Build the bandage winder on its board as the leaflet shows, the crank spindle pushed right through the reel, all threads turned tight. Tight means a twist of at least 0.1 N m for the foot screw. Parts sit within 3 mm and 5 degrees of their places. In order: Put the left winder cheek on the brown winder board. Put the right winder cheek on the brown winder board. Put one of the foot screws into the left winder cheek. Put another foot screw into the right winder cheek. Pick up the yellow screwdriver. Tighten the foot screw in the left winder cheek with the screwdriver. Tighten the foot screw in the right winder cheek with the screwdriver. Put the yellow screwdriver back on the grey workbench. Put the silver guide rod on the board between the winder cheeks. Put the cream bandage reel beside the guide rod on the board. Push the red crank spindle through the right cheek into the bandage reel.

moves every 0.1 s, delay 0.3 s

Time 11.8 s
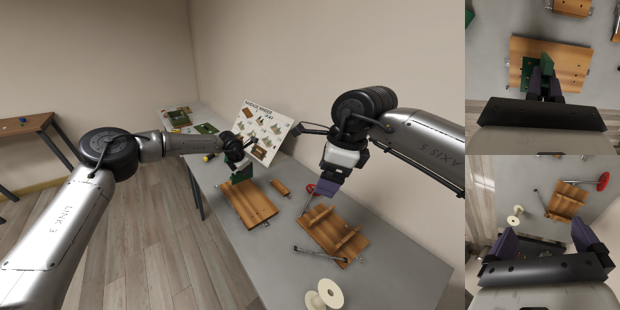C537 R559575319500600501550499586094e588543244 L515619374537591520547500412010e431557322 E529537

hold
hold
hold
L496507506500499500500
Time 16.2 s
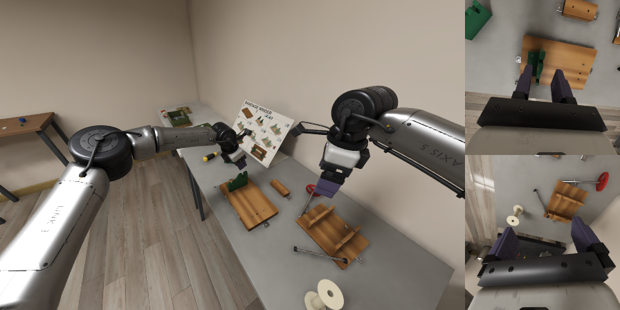C537 R559575319500600501550499586094e588543244 L509611379536591521550500414036e428555321 E529537

hold
Le498504501
Le495511502
Le494518504
Le495520504
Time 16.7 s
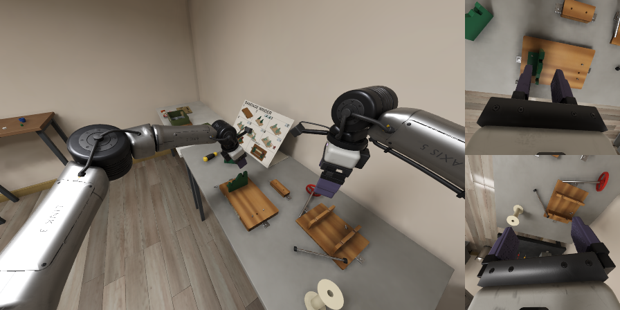C537 R559575319500600501550499586094e588543244 L509610379536591521550500414036e428555321 E529537

Le495520503
Le496521503
Le497521503
Le498517502
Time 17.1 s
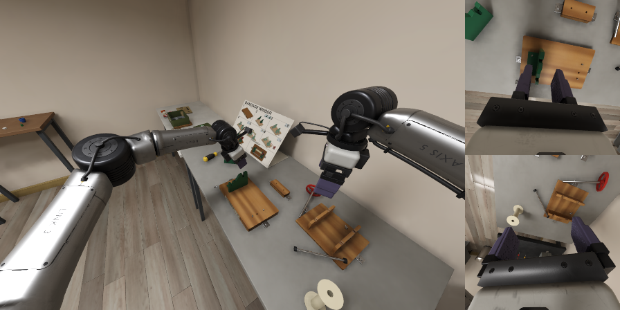C537 R559575319500600501550499586094e588543244 L509611379536591521550500414036e426561322 E529537

hold
hold
hold
B502499499
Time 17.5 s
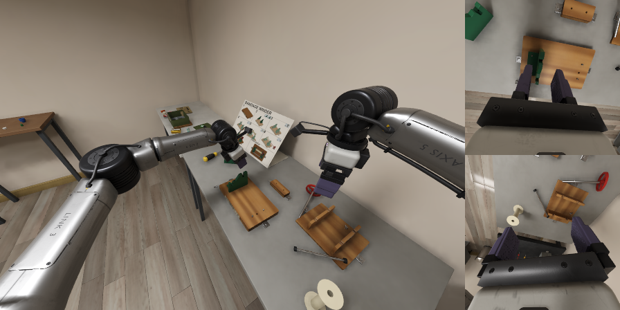C537 R559575319500600501550499586094e588543244 L509611379536591521550500414036e425569323 E529537

L500500500 B509494495
B521487489
B534480482
B544474477
B551471474
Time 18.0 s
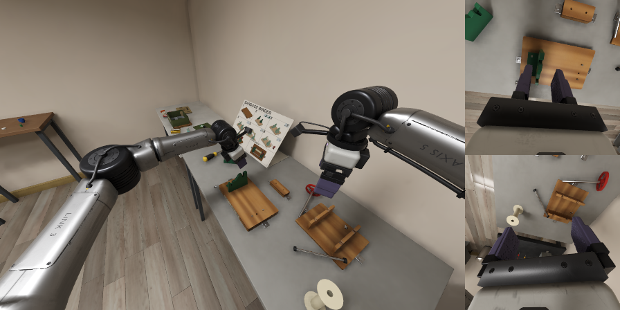C537 R561575320499600501551499586094e592543244 L511611380536591521550500413036e430569326 E529537

B555471473
B554472473
B550475476
B542481480
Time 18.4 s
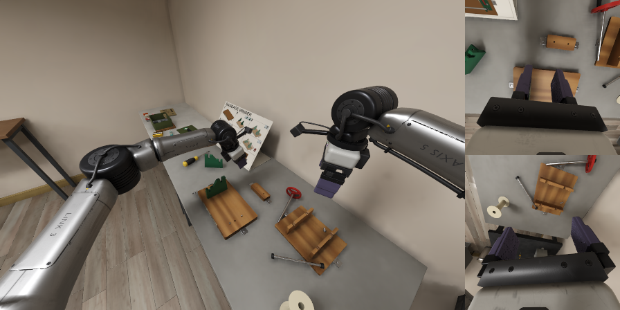C537 R563574320500600501553499585094e590543243 L515610381537591520548500412036e429569327 E529537

B531487485
B517492491
hold
hold
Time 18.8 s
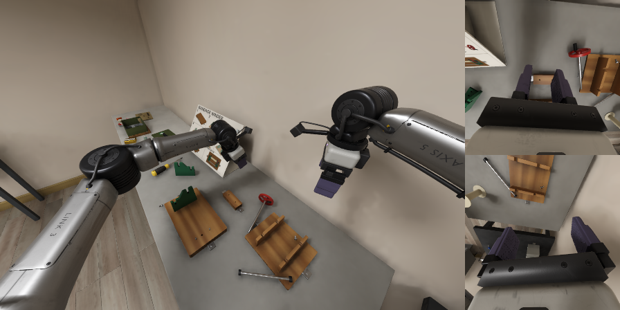C537 R565571318500600501551499586094e594539242 L515607378536591521550500413036e432566323 E529537

hold
hold
hold
hold
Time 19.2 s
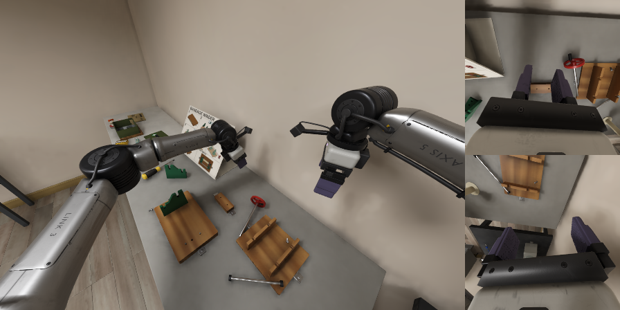C538 R559574319500600501550499587094e588542243 L509610378536591521551500414036e425569322 E529537

hold
hold
hold
hold
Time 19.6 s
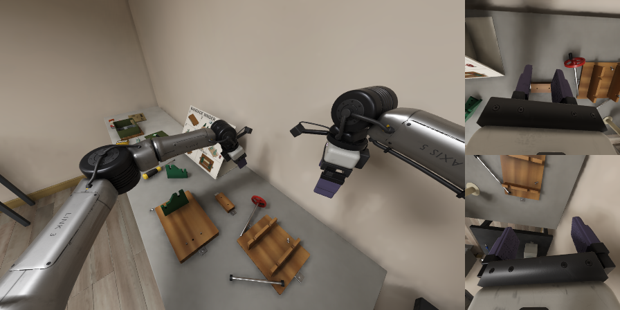C538 R559574319500600501550499587094e589542243 L509610378536591521551500414036e425569322 E529537

L495501501499496500514
L490502503497492501500
L483504505495486502500
L478505505493482502500
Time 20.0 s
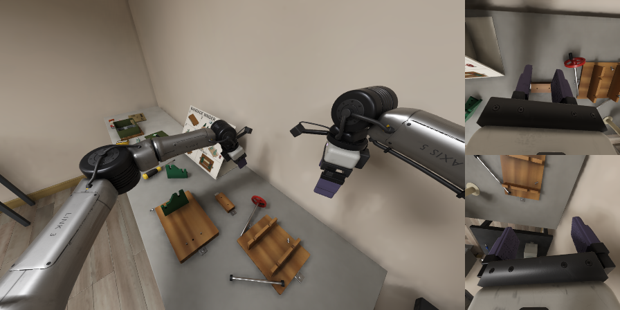C538 R559574319500600501550499587094e589542243 L509610378536591521551500414036e425569322 E529537

L472506507492476503500
L467506508490472503500
L463507509490468504500
L460508510490466504500
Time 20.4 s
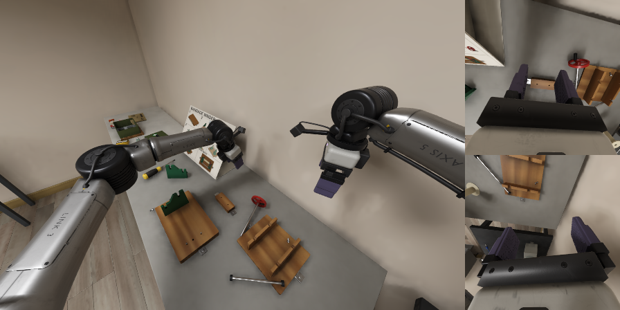C538 R559574319500600501550499587094e589542243 L501612380529593521569495428050e422568322 E529537

L460508510492466504500
L460509510493466505500
L460509510494465506500
L460508510495464506500
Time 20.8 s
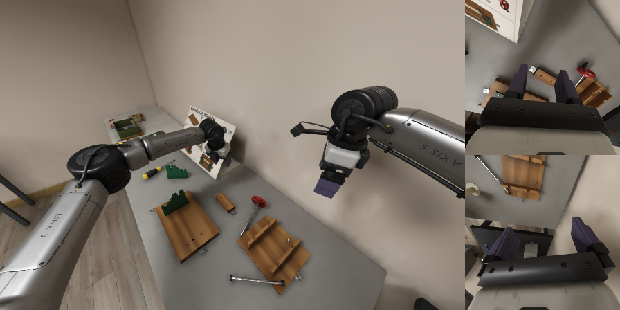C538 R559574319500600501550499587094e589542243 L485614384515597517594491468050e418568321 E529537

L460508510497464506500e496498499
L460508509498465506500e496498499
L460507509500465507500
L460507510501465508500
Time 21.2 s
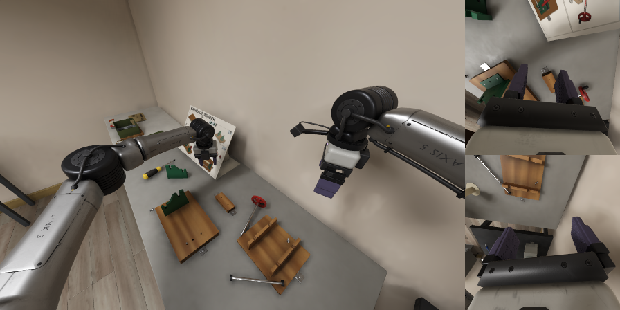C538 R559574319500600501550499587094e589542243 L469618388499599513598498519050e415568320 E529537

L461507510502465508500
L461508510503465508500
L460508510505466508500
L461507510506467509500
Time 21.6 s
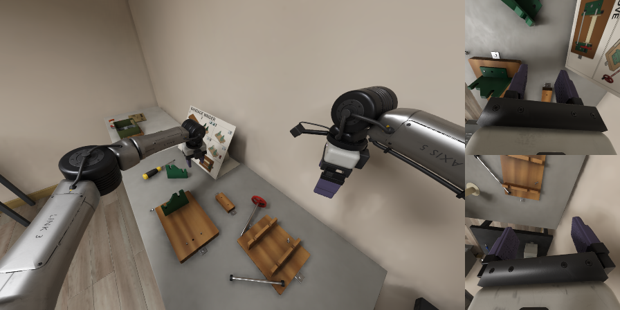C538 R559574319500600501550499587094e589542243 L452621392484598509576507565050e415569320 E529537

L463507509507468509500
L467506508507471508500
L471505506506476507500
L477504505505481506500
